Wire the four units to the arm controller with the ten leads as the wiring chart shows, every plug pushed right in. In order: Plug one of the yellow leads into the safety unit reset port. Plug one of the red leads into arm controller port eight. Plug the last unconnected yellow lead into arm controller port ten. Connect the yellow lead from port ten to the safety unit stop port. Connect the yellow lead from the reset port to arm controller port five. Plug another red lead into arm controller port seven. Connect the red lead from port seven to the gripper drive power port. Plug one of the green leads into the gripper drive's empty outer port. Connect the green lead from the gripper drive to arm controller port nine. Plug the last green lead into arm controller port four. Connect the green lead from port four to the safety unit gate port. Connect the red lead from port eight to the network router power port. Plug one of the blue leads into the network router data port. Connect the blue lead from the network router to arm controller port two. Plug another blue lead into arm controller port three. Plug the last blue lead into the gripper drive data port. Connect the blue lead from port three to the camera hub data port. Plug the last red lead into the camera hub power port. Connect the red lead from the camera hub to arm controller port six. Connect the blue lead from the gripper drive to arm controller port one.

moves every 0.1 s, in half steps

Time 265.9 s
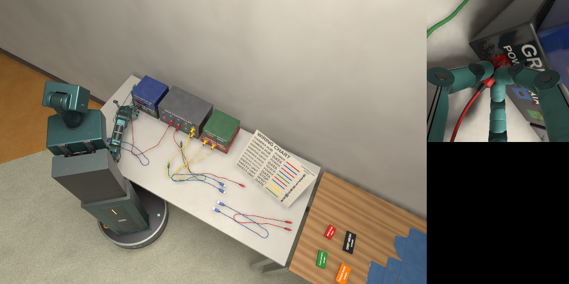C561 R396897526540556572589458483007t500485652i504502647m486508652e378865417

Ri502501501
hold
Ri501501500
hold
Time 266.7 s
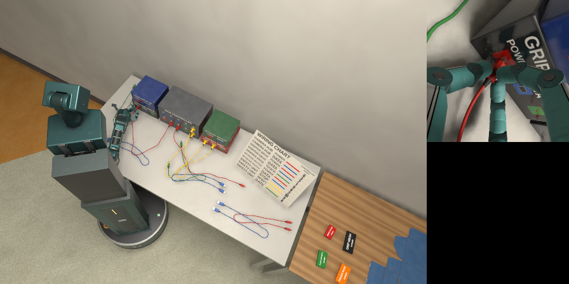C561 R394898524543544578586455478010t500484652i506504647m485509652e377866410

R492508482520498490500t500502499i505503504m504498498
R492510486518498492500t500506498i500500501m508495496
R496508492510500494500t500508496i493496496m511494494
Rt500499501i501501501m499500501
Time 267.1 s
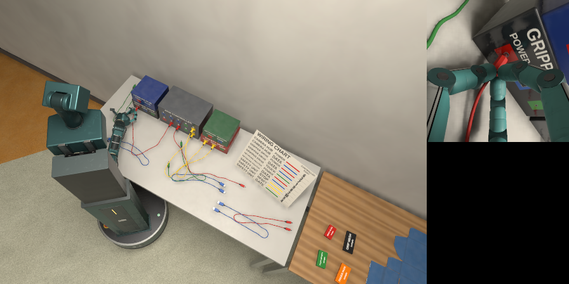C561 R393899521545534583584453474001t500490649i507504649m493504649e377865404

Ri505503503m495503503
Rt500497503i504502504m496502504
Rt500499501i502501501m498501501
Rt500504499i495497498m505497498
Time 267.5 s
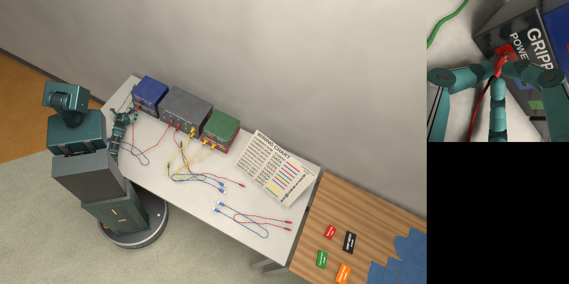C561 R393899521545534583584453474010t500486652i512507652m488507652e377865403

Rt500507497i490494495m510494495
Rt500508496i490494494m510494494
Rt500499501i502501502m498501502
Rt500498501i502501501m498501501
Rt500501500i498499499m502499499
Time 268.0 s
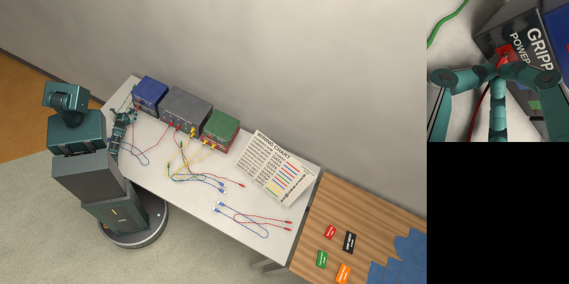C561 R393899521545534582584453474003t500489651i508505651m492505651e377865404

Rt500499501i501501501m499501501
R498498500t500502499i497499499m502499499
R498496500t500504498i494496497m506497497
R500494498t500499501i501501501m499501501
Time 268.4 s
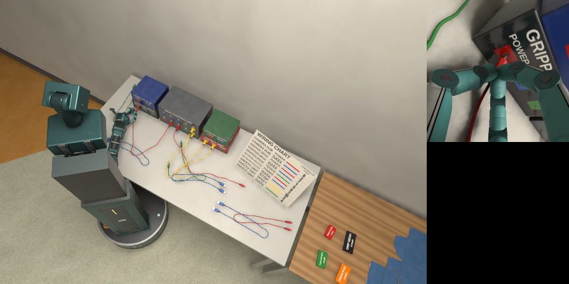C561 R393899521545534582584453474000t500491651i507504650m493504650e377865403

R500492500t500502500i498499499m502499499
R502494502t500505498i494497497m506496497
Rt500499501i502501502m498501502
R504498506i502501502m498501502
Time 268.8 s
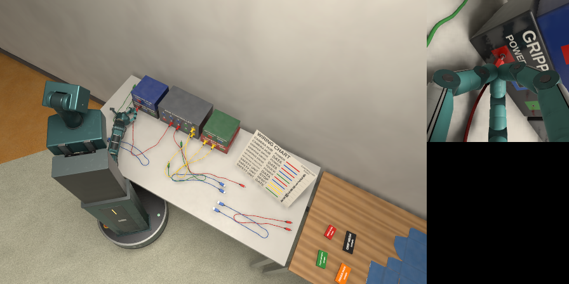C561 R393898522545534582584453474002t500491652i508504652m492505652e377865404

R506500510
R506500512
R506500512
R506500512
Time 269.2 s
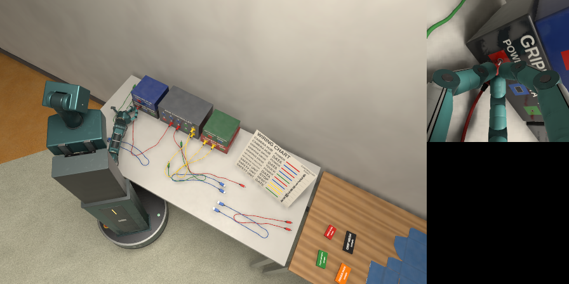C561 R395897524545534583584453474004t500489653i509505653m491505652e377865406

R506500510
R504500506
Rm499501500
hold
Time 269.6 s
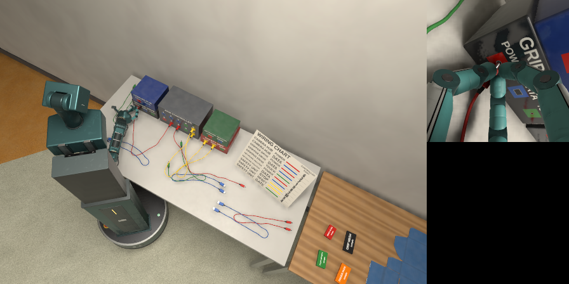C561 R395897525545534582584453474003t500489653i509505653m492505652e377866407

R500500502
Rm498501501
hold
hold
hold
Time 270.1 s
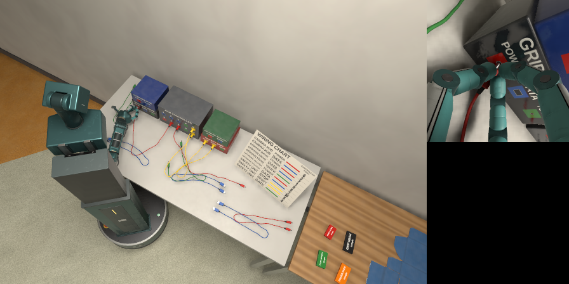C561 R395897525545534582584453474004t500489653i509505653m491505652e377866407

Rt500495500i505503500m493504501
Rt500493500i506504500m491505501
Rm490506501
Rt500497500
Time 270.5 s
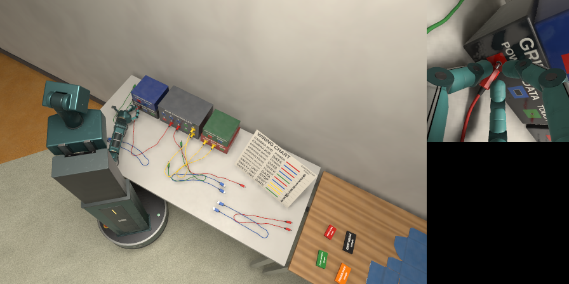C561 R395897525545534582584453474017t500483653i514508653m484509653e377866407

Rm499500500
R500500498m503498500
R500496496t500497500i503502500m501500500
R496488490
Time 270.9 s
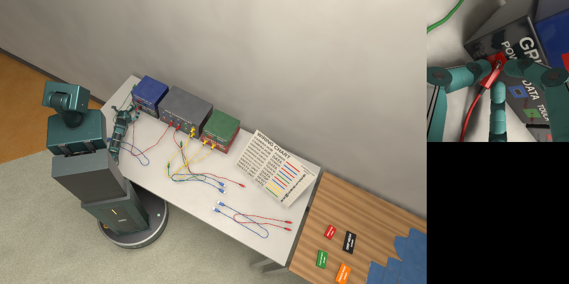C561 R395897525545534583584453474020t500482653i515509653m483510653e377866407

R490480482496500502500t500497500
R483472472488500506500
R481468470484500508500
R483472470484500508500
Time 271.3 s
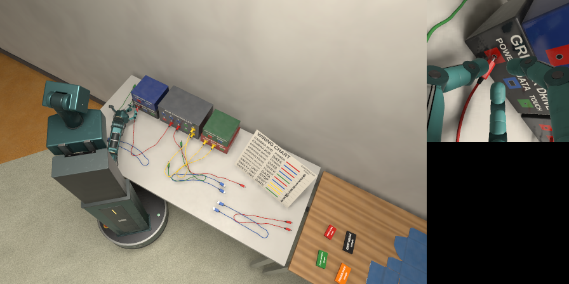C561 R393893520544540581585454476024t500479653i518510653m482510653e377865404

R487478476486500508500
R492484482490500506500
R496490490
R498496496498500500500
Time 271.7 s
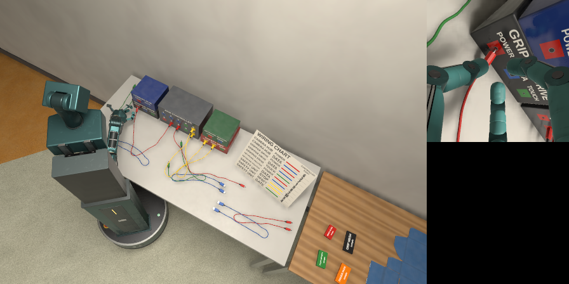C561 R390888515541549577588456481025t500479653i518510653m482510653e377865403

hold
hold
hold
R502508506504500498500t500502499i497498499m503498499
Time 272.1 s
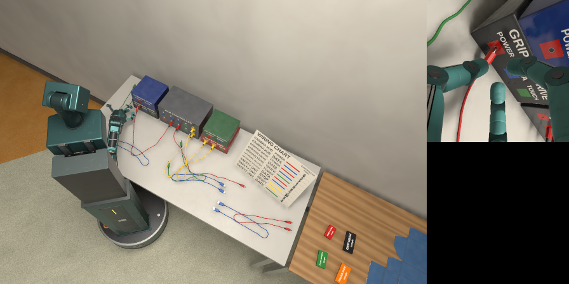C561 R390888515542549577588456481024t500479653i518510653m482510653e377865403

R504516512510500496500t500506498i493496497m507496497
R506520516514500494500t500502499i498499499m502499499
R508520516514500494500t500504499i496497498m505497498
R506520516514500494500t500499501i503501501m498501501
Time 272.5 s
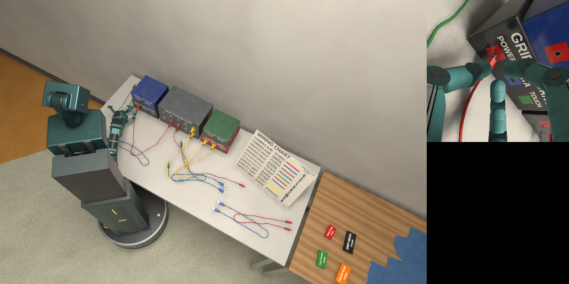C561 R392892519544540581586454476015t500483651i513508651m487508651e377865403

R506520514512500494500m498501501
R506520510508500496500
R506520506
R504522504
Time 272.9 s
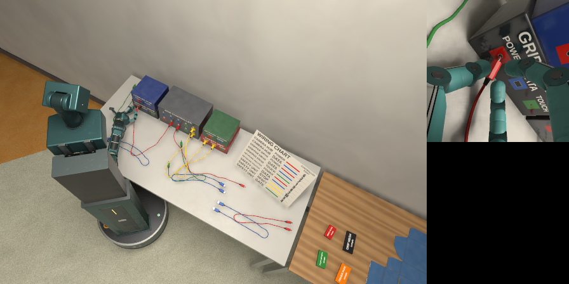C561 R393897521545535582584453474019t500482652i516509652m485509652e377865403

R504520504
R502512502
hold
hold
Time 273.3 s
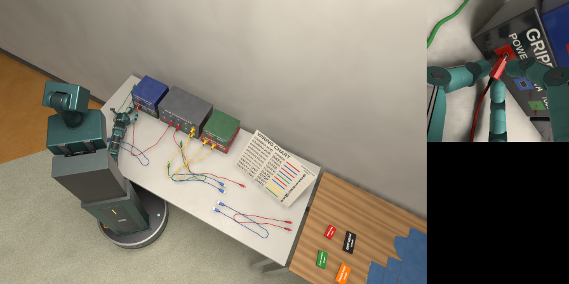C561 R393899521545535582584453474019t500482652i516509652m485509652e377865404

Rt500502500i499499500m502499500
Rt500504500i497498500m504498500
Rt500504500
Rt500504500i497498500m504498500
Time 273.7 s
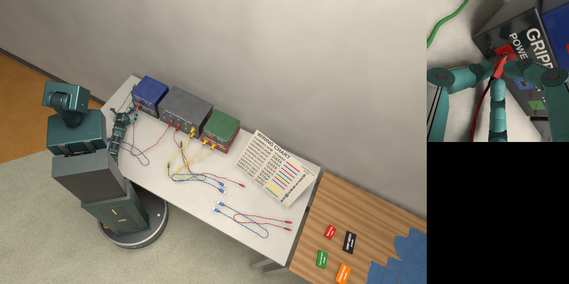C561 R393899521545535582584453474012t500486652i513508652m488507652e377865404

Rt500504500i497498500m503498500
Ri497498500
Rt500501500i499499500m502499499
Rt500504498i495497497m507496497
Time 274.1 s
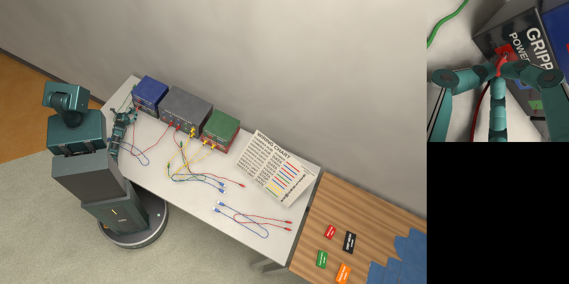C561 R393899521545535582584453474006t500489652i511506652m490506652e377865404

Rt500507496i491495495m510494494
Rt500508496i491495495m510494494
R500498500
R498494500t500497502i503502503m497502502
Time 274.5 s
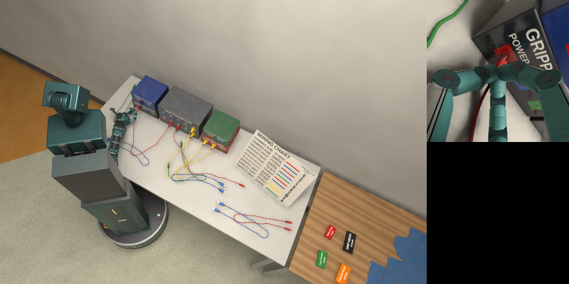C561 R393899521545535582584453474000t500492651i507504650m494504650e377865404

R498492502t500498501i501501501m499500501
R500494502t500502499i497498498m504498498
R500496504t500499501i501500501m498501501
R502500506
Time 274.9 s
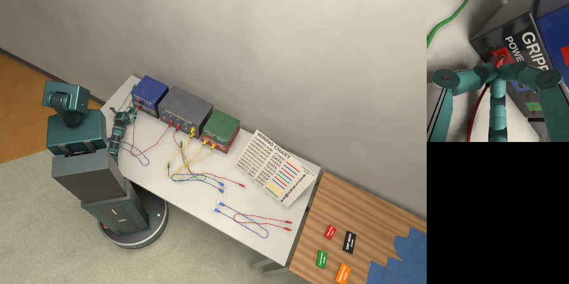C561 R393897522545535582584453474002t500490652i508505651m492504651e377865404

R506500510
R508500512
R506500512
R506500512
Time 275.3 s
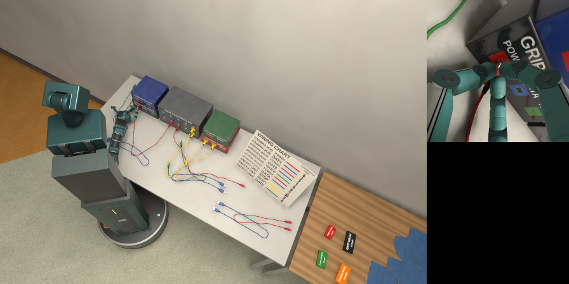C561 R394897524545535582585453474005t500489653i510505652m491505652e377865406

R506500510
R504500506
hold
hold
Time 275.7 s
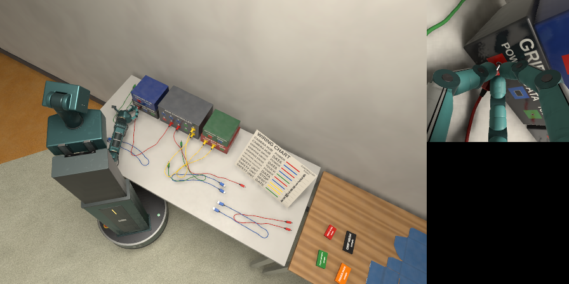C561 R395897525545535582584453474004t500489653i510505652m491505652e377866408

Rm499501501
hold
Rm498501502
hold
hold
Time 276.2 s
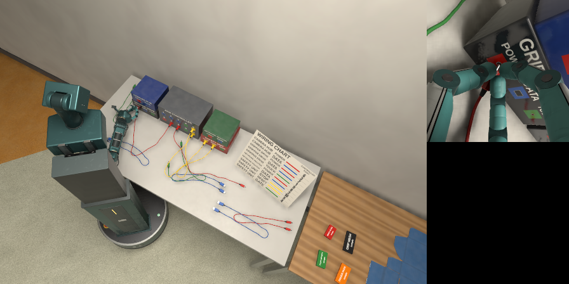C561 R395897525545535582584453474004t500489653i510505652m492505652e377866408

R500502502
hold
Rm497502501
R500500500t500496500i503502500m493504501
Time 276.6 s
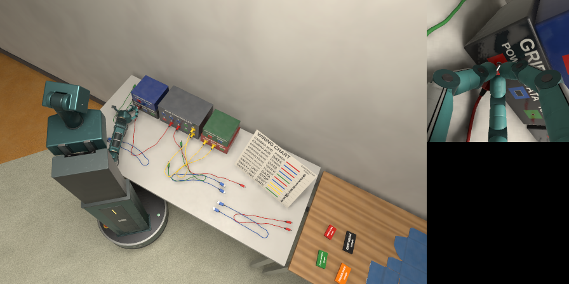C561 R395898525545535582584453474004t500489653i510505652m492505652e377866408

Rt500493500i505503500m490506501
Rt500494500i505503500m489506501
hold
Rm493504502
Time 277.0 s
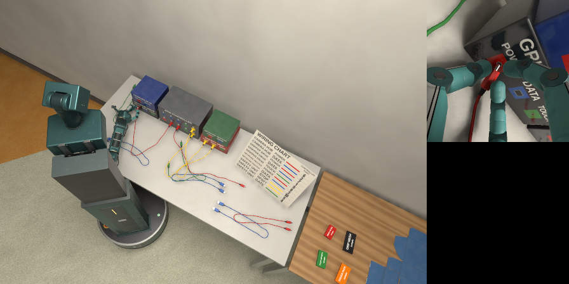C561 R395897525545535582584453474017t500483653i514508652m485509652e377866408

Rm496502501
R500496500t500496500i503502500m498501500
R496490494
R492482484498500502500t500497500m501499499
